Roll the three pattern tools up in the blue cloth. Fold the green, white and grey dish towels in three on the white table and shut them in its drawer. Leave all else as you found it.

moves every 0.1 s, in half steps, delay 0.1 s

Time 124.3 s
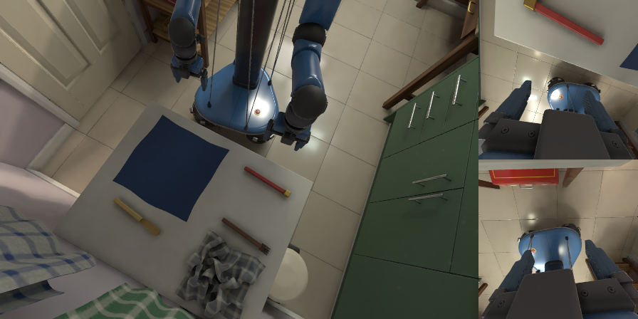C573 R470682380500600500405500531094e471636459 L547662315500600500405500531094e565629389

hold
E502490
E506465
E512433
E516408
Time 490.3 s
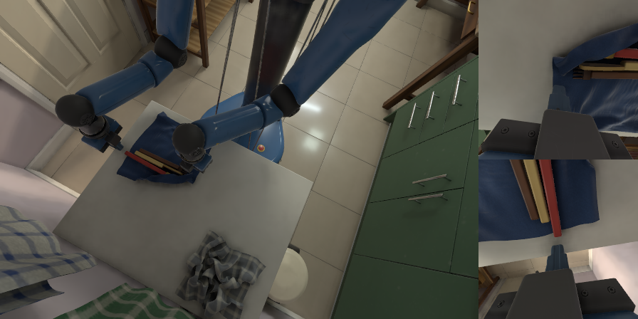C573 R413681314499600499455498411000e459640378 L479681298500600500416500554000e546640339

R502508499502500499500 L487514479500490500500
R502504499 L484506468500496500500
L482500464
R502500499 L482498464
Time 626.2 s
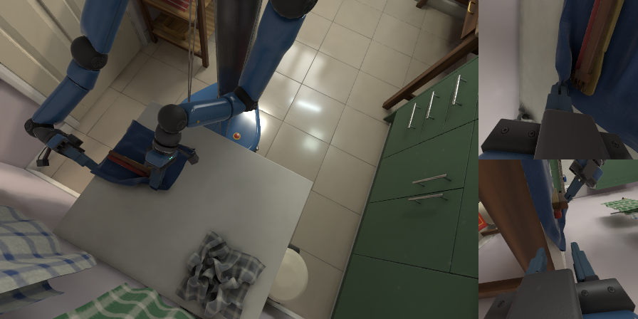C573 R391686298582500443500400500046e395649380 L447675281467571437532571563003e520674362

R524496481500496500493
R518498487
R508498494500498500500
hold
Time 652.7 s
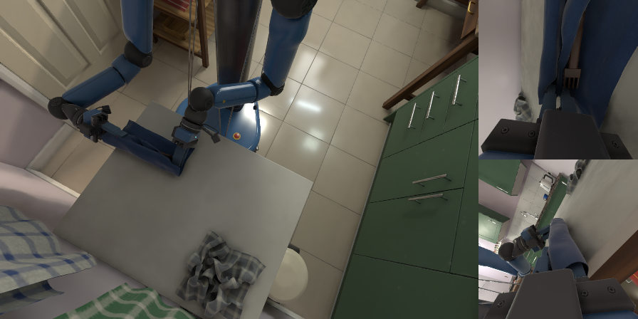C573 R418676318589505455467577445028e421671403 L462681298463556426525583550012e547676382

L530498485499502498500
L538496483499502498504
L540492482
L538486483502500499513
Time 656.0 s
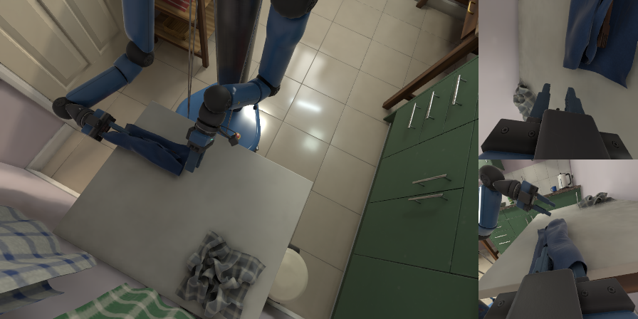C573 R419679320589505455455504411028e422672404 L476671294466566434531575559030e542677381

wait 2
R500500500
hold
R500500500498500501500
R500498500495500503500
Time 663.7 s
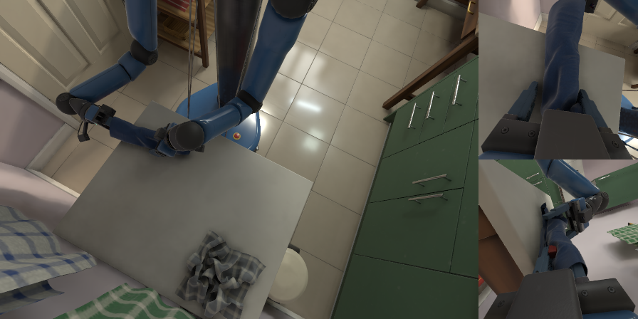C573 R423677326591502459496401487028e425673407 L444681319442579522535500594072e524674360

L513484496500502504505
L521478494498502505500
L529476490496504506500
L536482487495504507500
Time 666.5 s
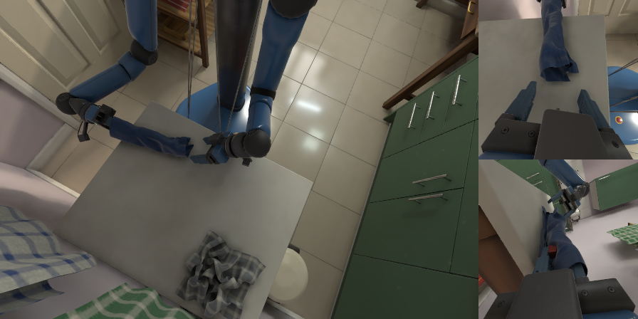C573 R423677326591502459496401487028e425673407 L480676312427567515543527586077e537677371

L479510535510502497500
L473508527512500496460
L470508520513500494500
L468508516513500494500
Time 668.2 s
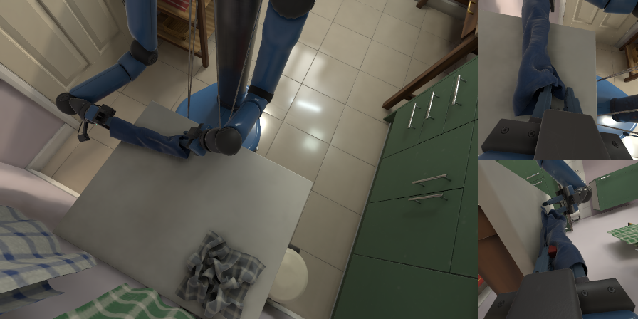C573 R423677326591502459496401487028e425673408 L466682324435569531546502589026e535676370

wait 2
L500500500
hold
L500502500
L500504500
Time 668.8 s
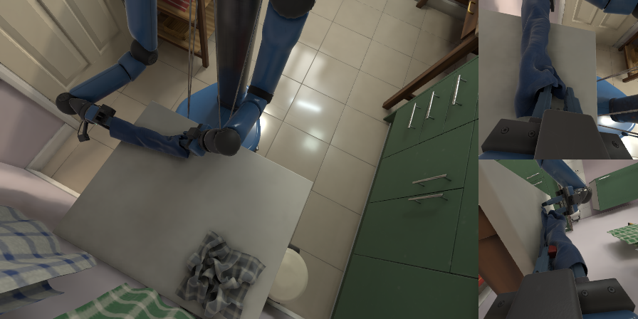C573 R423677326591502459496401487028e425673408 L465682324435569532546502589026e535676370

L500504500
L500504500
L500506500
L500504500500500500496
hold
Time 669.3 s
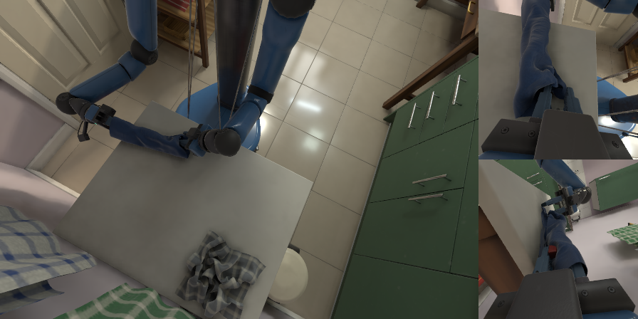C573 R423677326591502459496401487028e425673407 L465682324435569532546502589026e535676370

hold
hold
L499504498500498500496
hold
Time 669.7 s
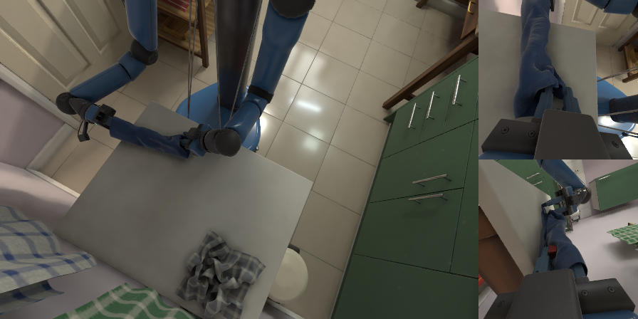C573 R423677326591502459496401487028e425673408 L465682324435569532546502589022e535676370

L499504498499500498500
hold
L499504498500500500496
hold
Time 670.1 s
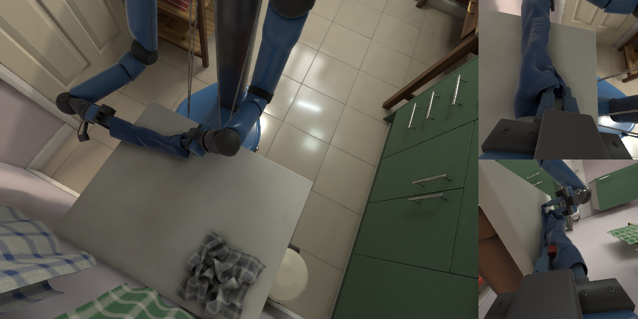C573 R423677326591502459496401487028e425673408 L465682324435569532546502589015e535676370

hold
hold
L499504498499500498496
hold
hold
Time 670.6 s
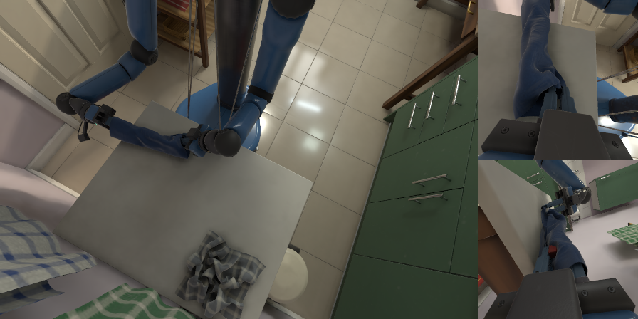C573 R423677326591502459496401487028e425673408 L465682324435569532546501589011e535676369

L499506498
L499504498500498500497
hold
L499502498500500500503
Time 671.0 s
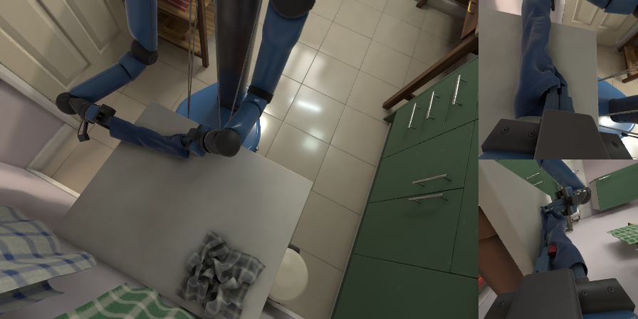C573 R423677326591502459496401487028e425673407 L465683323435569532545501589006e535676370

L499504498
L499504498497500499497
L499504498499500498497
hold
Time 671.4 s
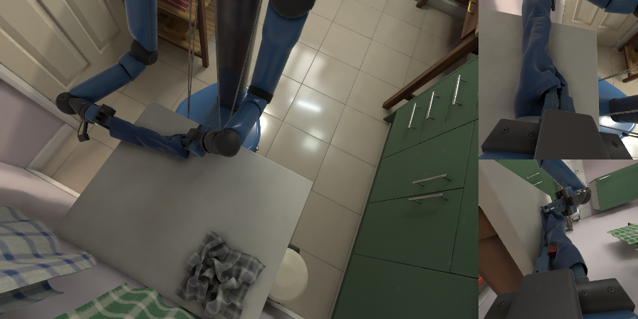C573 R423677326591502459496401487028e425673407 L465683323435569532546502589008e535676369

hold
L499504498498498501503
hold
L499504498500500500495
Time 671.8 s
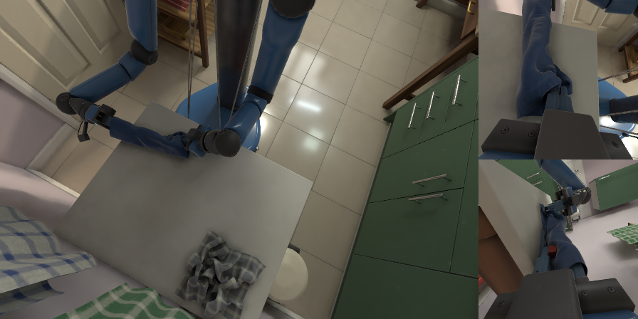C573 R423677326591502459496401487028e425673408 L465683323435569532545502589004e535676369

hold
hold
hold
hold
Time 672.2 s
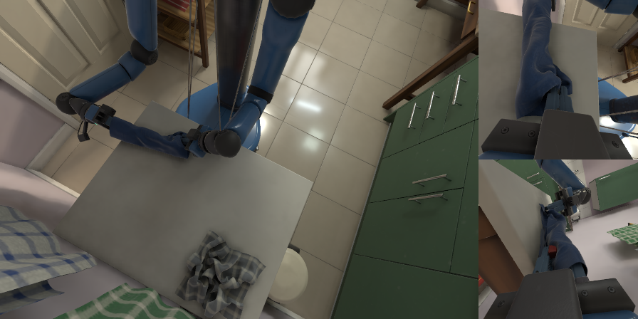C573 R423676326591502459496401487028e425673408 L465683323435569532546501589003e535676369

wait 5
L499506498
hold
hold
hold
L501500497497500499500
L504496496496498497500
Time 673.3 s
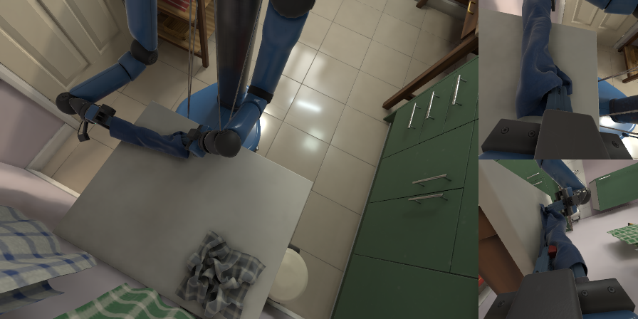C573 R423676326591502459496401487028e425673407 L465683323435569532546502589002e535676369

L511494495496498500500
L517492494495500503500
L521494492495500503500
L521496489494500501500
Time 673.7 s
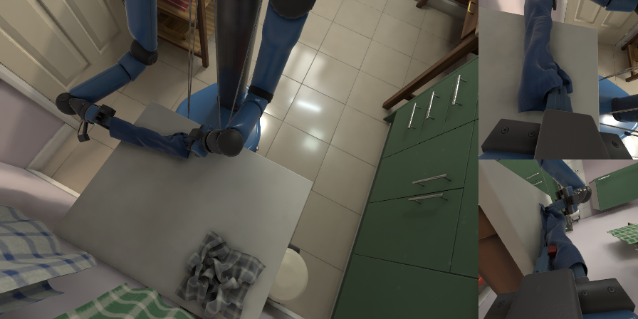C573 R423677326591502459496401487028e425673407 L467682322435570529545505589002e535676370

L521496489494500501500
L520498490496500502500
L516498492496500502500
L511498495
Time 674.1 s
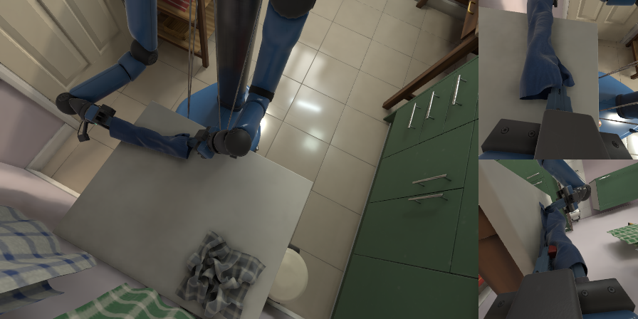C573 R423677326591502459496401487028e425673407 L472681320434570527545509589002e536677371

L505500497498500501500
hold
hold
hold
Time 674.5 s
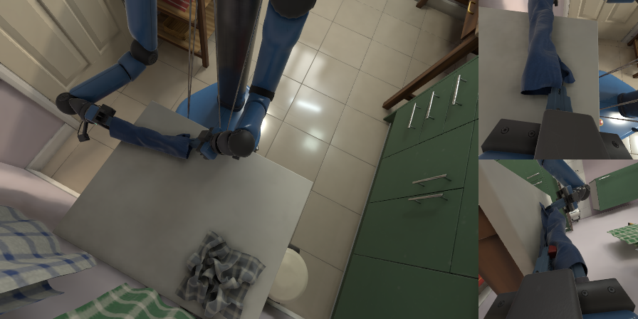C573 R423677326591502459496401487028e425673408 L474681319433570525545510589002e536677371

R500500500500500500500 L502500499
R500500500499500498500 L501502497
R498498501498500496500 L502504495501500502500
R498498501498498496500 L501504493
R501498502498498496500 L499504489501500502500
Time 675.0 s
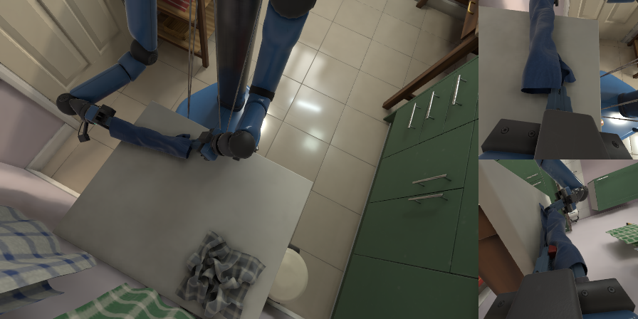C573 R423677326591500459495401487028e425673407 L474681318433569526545510589002e536677371

L498502487
L496500487
L495500485501500502500
L495500485
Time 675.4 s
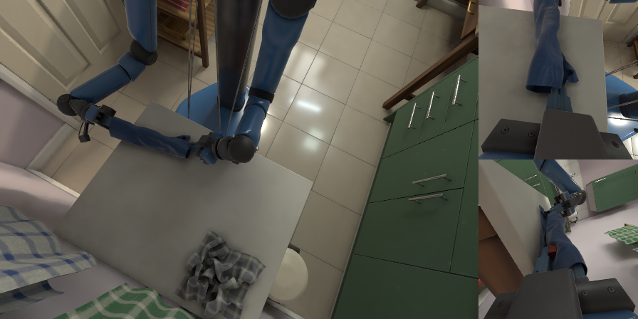C573 R423676326592499460493401488028e425673407 L473682316432569526545510589002e536676369

L495500485
L495498485499500503500
L495498485
L496500487
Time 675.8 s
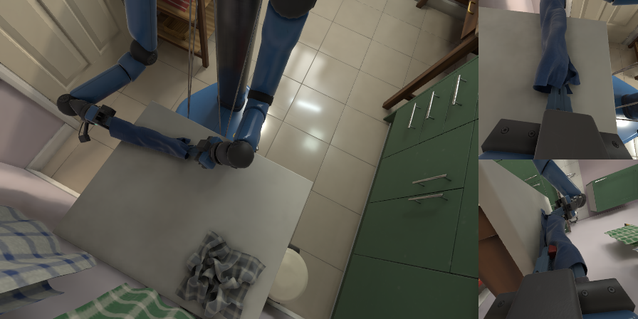C573 R423676326592499460493401488028e425673407 L472682312431567526545511589002e535676365

L494500487
L493500486501500502500
L493500486
L495500489
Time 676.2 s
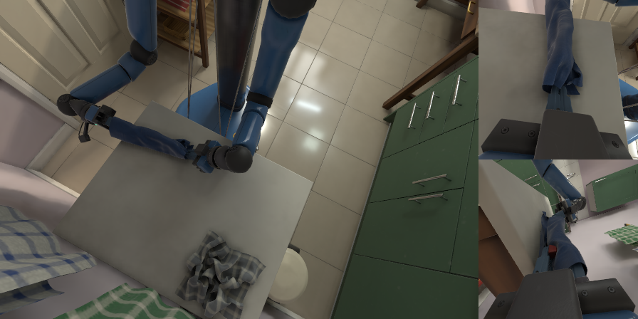C573 R423676326592499460493401488028e425673407 L470682309431567527545511589002e534676363

L496500493
hold
hold
hold
L503498505
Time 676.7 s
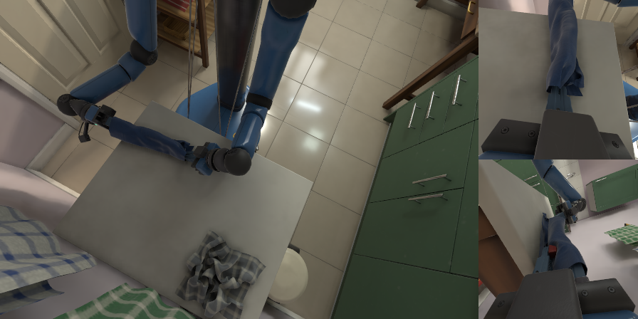C573 R423676326592499460493401488028e425673407 L470682307430567527545511589002e533675361

L506498513
L509498522
L512498528501502497500
L512496530
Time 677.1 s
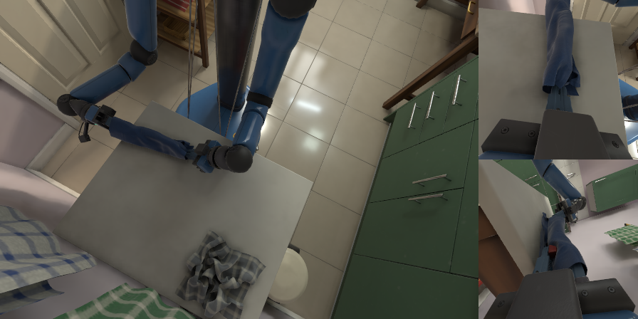C573 R423676326592499460493401488028e425673407 L471682310430567527545511589002e534676364

L511496530
L507492528496500502500
L504486527494500501500
L504484527492500502500
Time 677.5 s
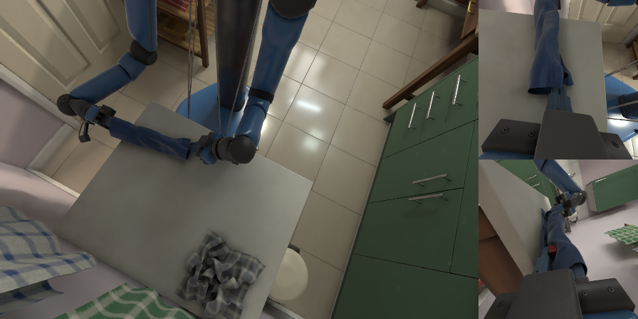C573 R423676326592499460493401488028e425673407 L473681316431568527545511588002e536676369

L502482526493500504500
L501482524493500504500
L503484523495500503500
L502494513
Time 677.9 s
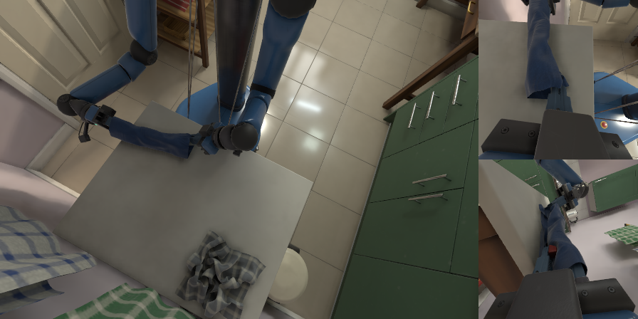C573 R423676326592499460493401488028e425673407 L474677322430568522545517588002e538677374

L501504497502500499500
L499512485504500496500
L500516478506500495500
L499518476507500496500
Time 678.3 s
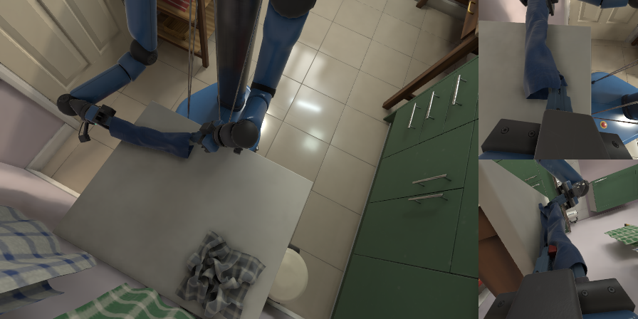C573 R423676327592499460493401488028e425673407 L474677323430568522545517588002e538677374

L497518477505500497500
L497512481504500498500
L499508485504500498500
hold
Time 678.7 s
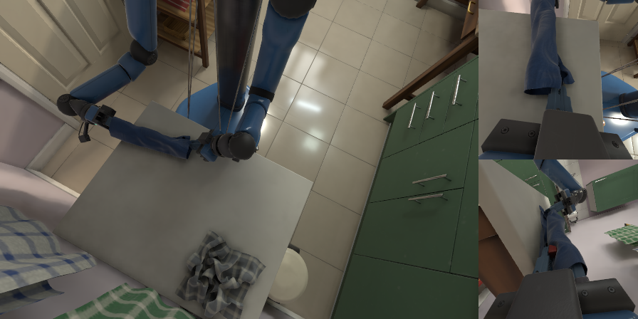C573 R423676326592499460493401488028e425673407 L473681317432569526545511588002e536676370

hold
hold
hold
L500500500500500500514
hold
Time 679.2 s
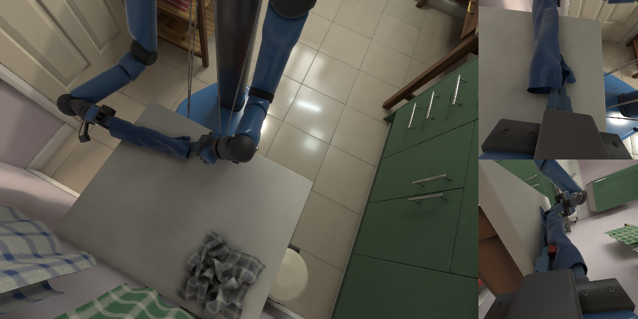C573 R423676326592499460493401488028e425673407 L474682316433569527545510589002e536676369

hold
hold
hold
hold
L510496497496500502500
